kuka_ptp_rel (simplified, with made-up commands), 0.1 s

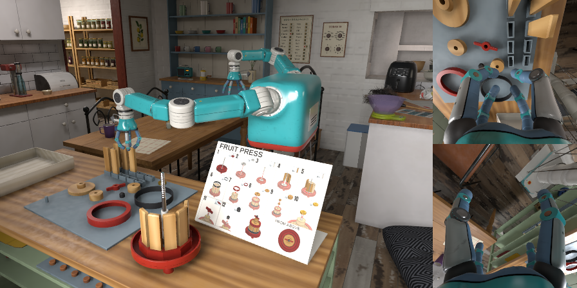R joints 103 78 -82 115 -67 90 147, 393 -281 318, 0 0 -100, 0 100 0, 126, tips 0 -73 123, 72 0 123, 0 72 123, -72 0 123. L joints 63 64 -47 64 -99 98 -44, 539 490 192, 0 0 -100, 59 -81 0, 32, tips 0 23 123, 23 0 123, 0 -22 123, -22 0 123. Torso joints 514. Base. Camera -384 1484 632, 43 -85 -31, -89 -45 0

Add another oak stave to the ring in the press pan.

L: PTP_REL {A1 2.40, A2 -3.65, A3 -1.07, A4 -3.70, A5 -1.08, A6 0.05, A7 0.94}
L: GRIP(31.9)
